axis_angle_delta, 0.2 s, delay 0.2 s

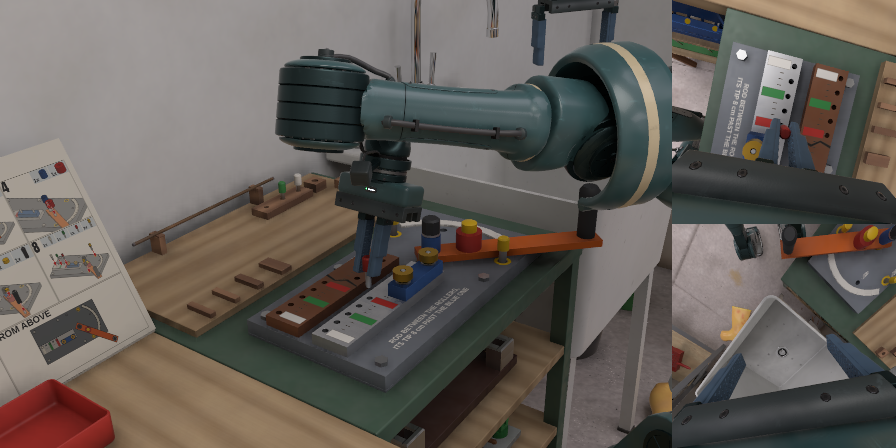R 480 1 264, 0 0 -100, 0 100 0, 110. L 239 434 69, -20 26 -95, 79 61 0, 12. Base. Camera -681 700 581, 88 -21 -42, -26 -97 -5

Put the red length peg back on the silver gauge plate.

right position: 0.0 0.0 0.0
left position: 0.1 -0.1 -1.1; rotation: -0.28 -0.39 -0.88 0.1; gripper: 0.0
base: 0.0 0.0 0.0
